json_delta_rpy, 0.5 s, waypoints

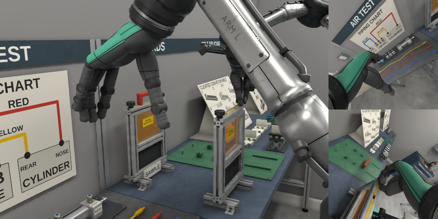R 406 -136 278, -2 -6 -100, 4 -100 6, 16, tips 11 32 124, 24 63 125, 7 63 125, -10 43 56, -22 42 51. L 381 459 360, 0 0 -100, -100 0 0, 96, tips 15 12 123, 21 -106 124, 4 -106 125, -13 -107 122, -28 -104 102. Base. Camera 105 806 465, 51 -83 -21, -85 -52 -2

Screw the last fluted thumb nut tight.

{"right": {"position": {"x": -0.6, "y": 0.6, "z": 0.8}, "rotation": {"roll": -0.1, "pitch": -0.2, "yaw": -4.9}, "grip": 0.02, "thumb": {"thumb_x": 16.2, "thumb_y": 29.0, "thumb_z": -12.0}, "index": {"index_x": -3.2, "index_y": -16.3, "index_z": -6.0}, "middle": {"middle_x": -1.0, "middle_y": -14.2, "middle_z": -6.9}, "ring": {"ring_x": -0.4, "ring_y": -0.4, "ring_z": -0.5}, "little": {"little_x": 0.6, "little_y": -0.4, "little_z": 0.2}}, "left": {"position": {"x": -0.4, "y": 0.4, "z": -0.3}}, "base": {"forward": 0.0, "left": 0.2, "turn_left": 0.0}}
